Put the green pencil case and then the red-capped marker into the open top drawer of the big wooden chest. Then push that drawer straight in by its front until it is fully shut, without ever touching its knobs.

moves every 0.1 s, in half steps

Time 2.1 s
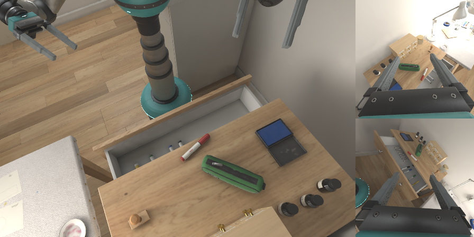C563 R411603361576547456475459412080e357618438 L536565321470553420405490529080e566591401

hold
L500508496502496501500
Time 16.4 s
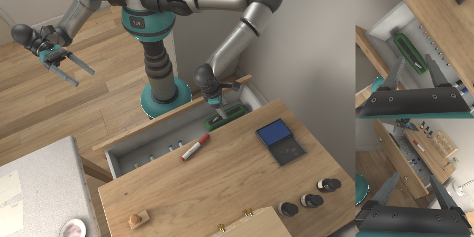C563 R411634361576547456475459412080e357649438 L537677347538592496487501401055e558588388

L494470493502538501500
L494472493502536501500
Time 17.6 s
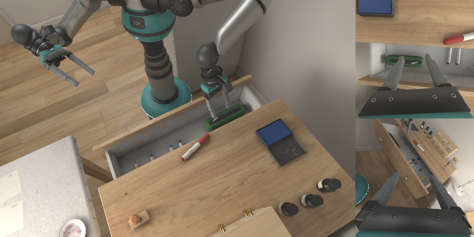C563 R411634361576547456475459412080e357649438 L529663337522593471416503446055e561580398

L480490473502538501500
L480490473502538501500
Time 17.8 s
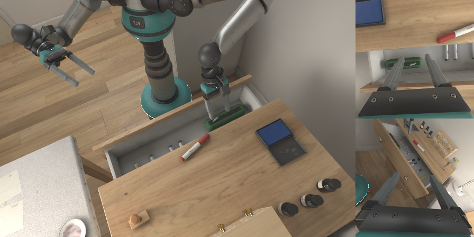C563 R411634361576547456475459412080e357649438 L527662334517593469409503459055e561580398

L482490474502538501500
L482490474501538503500
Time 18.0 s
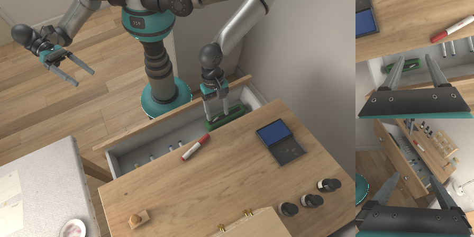C563 R411634361576547456475459412080e357649438 L526661332514594468405503469055e561581398

L480492473501538503500
L480490473500538500500
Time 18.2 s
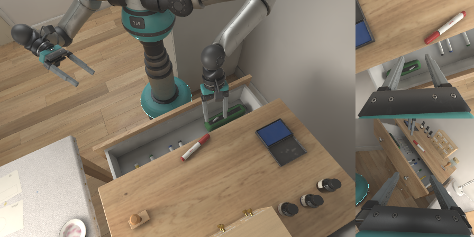C563 R411634361576547456475459412080e357649438 L524660330508594467402502483055e561582398

L481490476500538500500
L481490476502538501500
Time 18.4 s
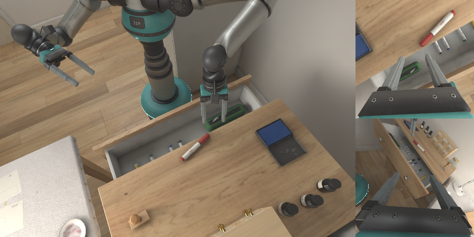C563 R411634361576547456475459412080e357649438 L521658326502594466400503500055e561584397

L480490475502538501500
L480490475502538501500
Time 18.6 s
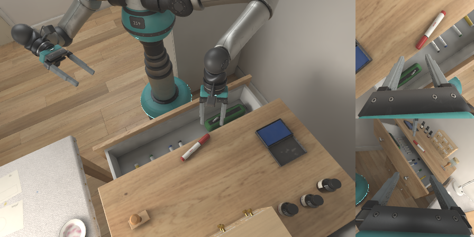C563 R411634361576547456475459412080e357649438 L520658324498594466401502511055e561585395

L481490476499538502500
L481490476499540502500
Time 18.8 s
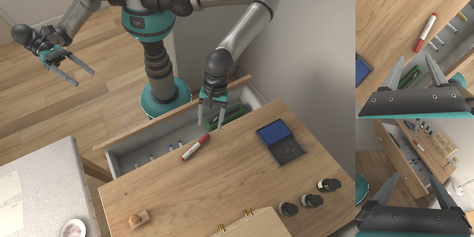C563 R411634361576547456475459412080e357649438 L517656321492594467404502529055e561586394

L479490477502540501500
L479490477502538501500
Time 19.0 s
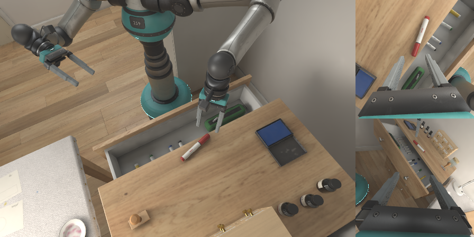C563 R411634361576547456475459412080e357649438 L516655319488594469408501539055e560586392

L481490478500538500500
L483490478500538500500
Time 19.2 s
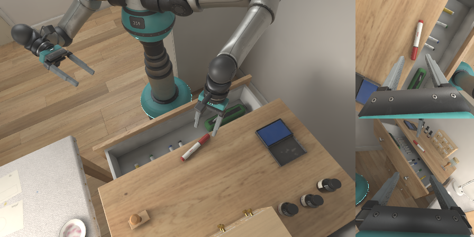C563 R411634361576547456475459412080e357649438 L513654316483594472416501555055e558585389

L483492478502534501500
L486492482501530503500
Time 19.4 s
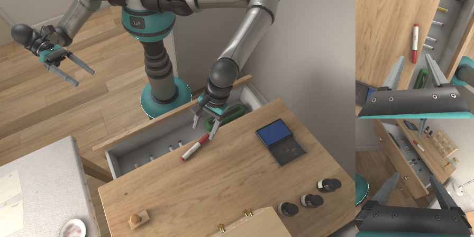C563 R411634361576547456475459412080e357649438 L511653314479595475424501565055e556584386

L490494488499524502500
L492496493500516500500
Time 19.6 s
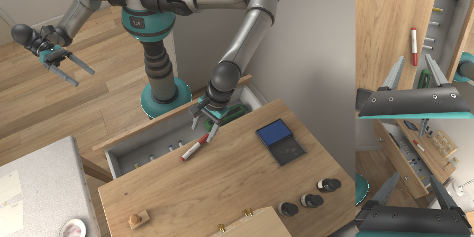C563 R411634361576547456475459412080e357649438 L510652312477594477429500571055e554584385

L495498496500508500500
hold
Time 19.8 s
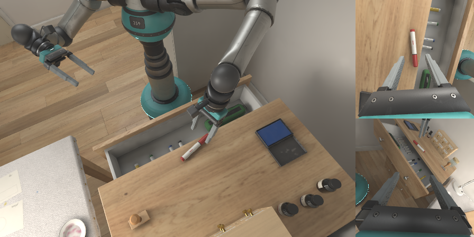C563 R410634361576547456475459412080e357649438 L510652312476594478433500575055e554583384

hold
hold
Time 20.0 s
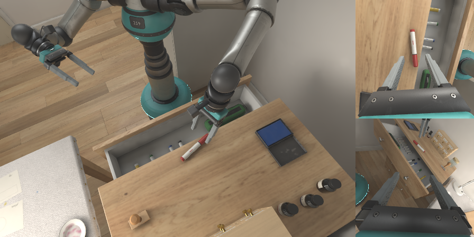C563 R411634361576547456475459412080e357649438 L510652312475594478433500575055e554583384

L496516494500500500485
L493532491
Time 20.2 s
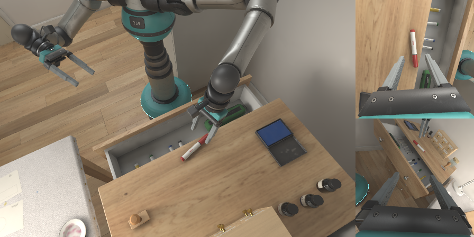C563 R411634361576547456475459412080e357649438 L510652311475594478433500575054e553584383

L489548485500498500500
L483556483
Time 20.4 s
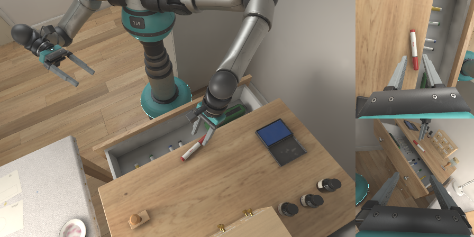C563 R411634361576547456475459412080e357649438 L509657310475594478433500575040e552584381

L482558485
L486550486
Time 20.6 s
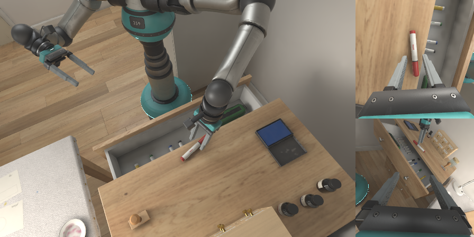C563 R411634361576547456475459412080e357649438 L507663308476594478433500574040e549585378

L492536493
L495522496
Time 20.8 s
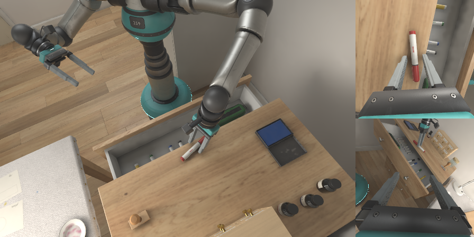C563 R411634361576547456475459412080e357649438 L505669307476594478433500574040e547586376

L497510497
hold
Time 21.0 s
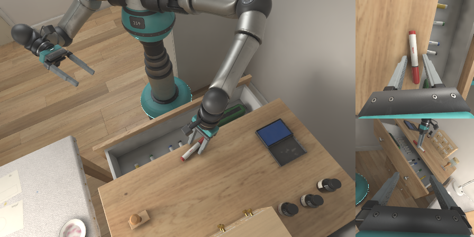C563 R411634361576547456475459412080e357649438 L505670307476594478433500574040e547586375

hold
L500500500500500500460
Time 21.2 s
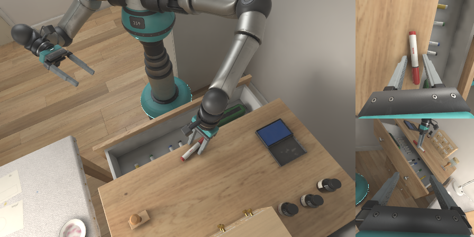C563 R411634361576547456475459412080e357649438 L505670306476594478433500574040e547586375

hold
hold
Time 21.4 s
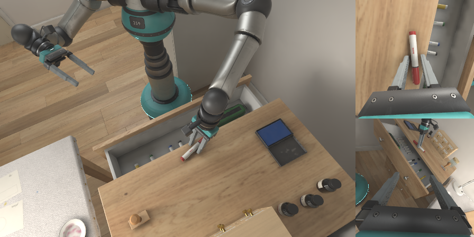C563 R411634361576547456475459412080e357649438 L505670306476594478433500574030e547586375

hold
hold
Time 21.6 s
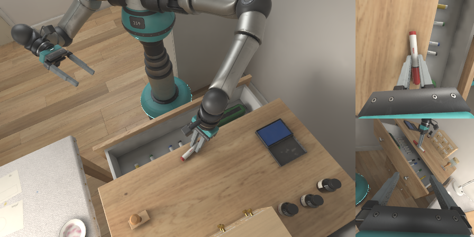C563 R411634361576547456475459412080e357649438 L505670306476594478433500574016e547586375

hold
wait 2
L500488506
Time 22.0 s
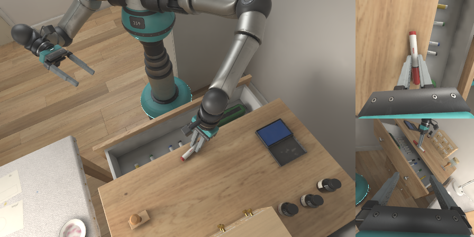C563 R411634361576547456475459412080e357649438 L505670306476594478433500574015e547586375

L498474512
L494464526500504500500
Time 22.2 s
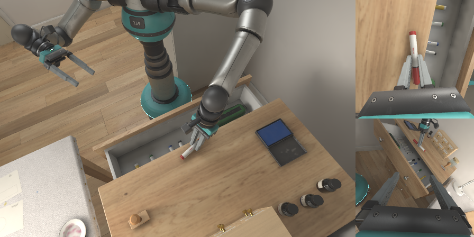C563 R411634361576547456475459412080e357649438 L505667308476594477433500574015e548585376

L491462541501508498500
L483464560500512500500
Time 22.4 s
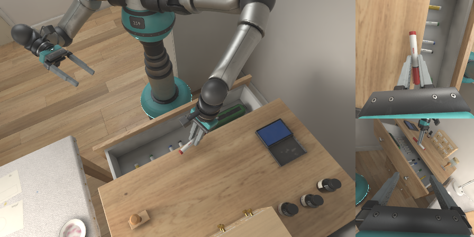C563 R411634361576547456475459412080e357649438 L504663312475594478435501576015e550584380

L478474575502514501500
L476500579502518501500
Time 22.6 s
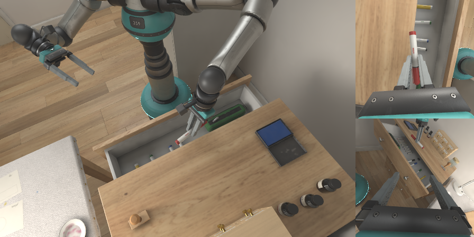C563 R411634361576547456475459412080e357649438 L502661318474594479438501578015e554584384

L479524573503522499500
L484544560503520499500e522532515
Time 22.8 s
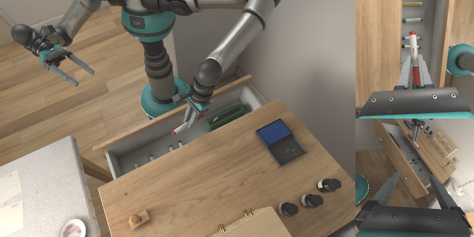C563 R411634361576547456475459412080e357649438 L498663328473594482446500584015e557586387

L488552543500518500500e515532506
L493552523500514500500
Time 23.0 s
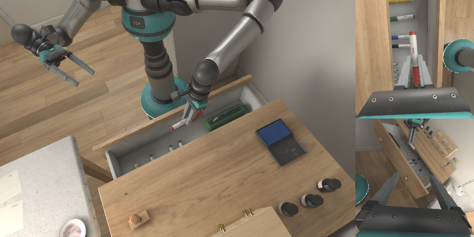C563 R411634361576547456475459412080e357649438 L497668333471594484451500587015e559589388

L498542510500510500500
L501522503
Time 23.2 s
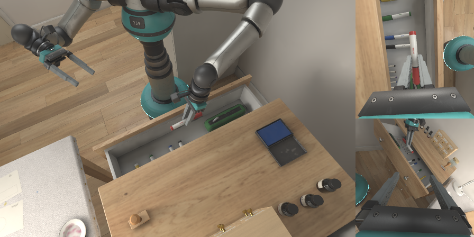C563 R411634361576547456475459412080e357649438 L497673334471595485455500589015e558590387

L502506501
L500500500
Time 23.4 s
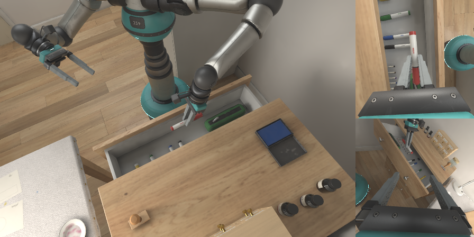C563 R411634361576547456475459412080e357649438 L497674334471594485455500589015e558591387

hold
L500502500
L499516502
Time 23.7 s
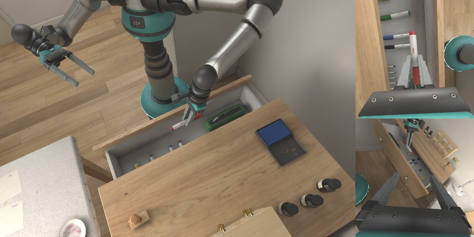C563 R411634361576547456475459412080e357649438 L497674334471594485455500589015e558591387

L499534504
L498554506
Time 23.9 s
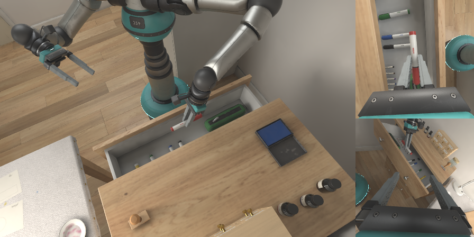C563 R411634361576547456475459412080e357649438 L497676334471594485455500589015e557591385

L497570507
L498578506
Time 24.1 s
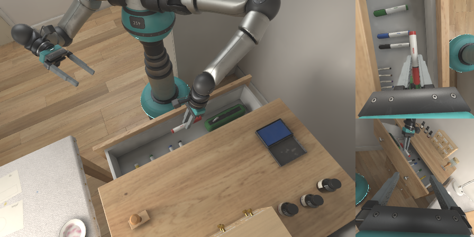C563 R411634361576547456475459412080e357649438 L496685335471595485455500589015e555592382

L499580504
L497578503
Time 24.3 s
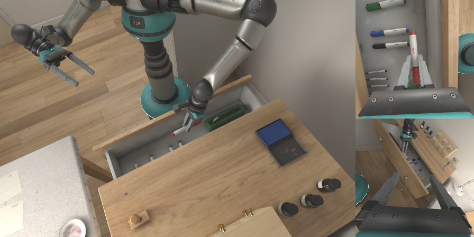C563 R411634361576547456475459412080e357649438 L496694336471595485455500589015e552593378

L497572503
L499558502499500502500e468516466
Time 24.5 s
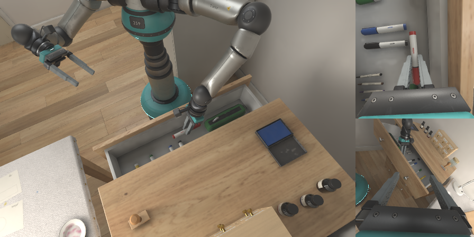C563 R411634361576547456475459412080e357649438 L496700336471595485455500589015e548596374

L502548501e468508471
L500532500e474506477
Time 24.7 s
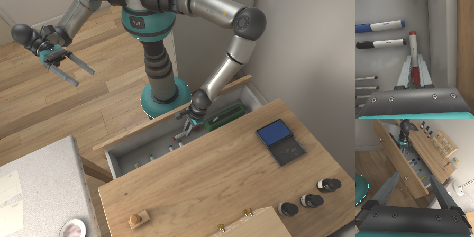C563 R411634361576548456475459412080e357649438 L496706336470594485455500589015e545597370

L501518498500500500516e487506489
L501508498e495502496
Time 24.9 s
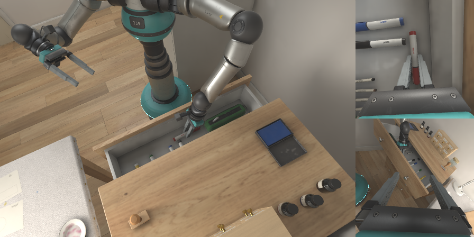C563 R411634361576547456475459412080e357649438 L496709336470594485455500589015e543597369

hold
hold
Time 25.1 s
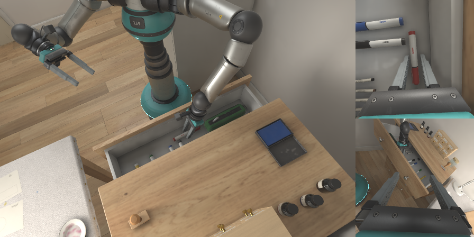C563 R410634362576547456475459412080e357650438 L496709336470594485455500589028e543597369

hold
hold
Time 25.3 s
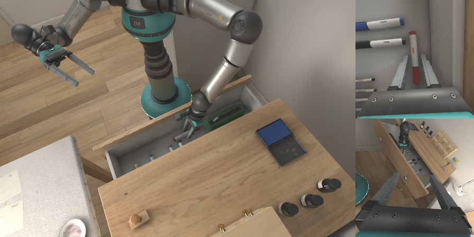C563 R411634362576547456475459412080e357650438 L496709336470594485455500589031e543597369

L500486500
L501462498
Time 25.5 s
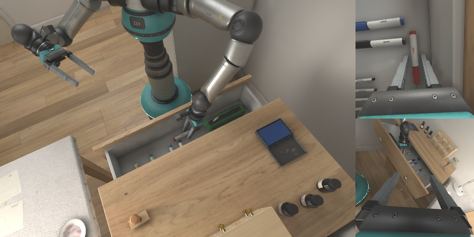C563 R411634362576547456475459412080e357650438 L496709336471594485455500589031e544597369

L498434499
L494414498500498500469
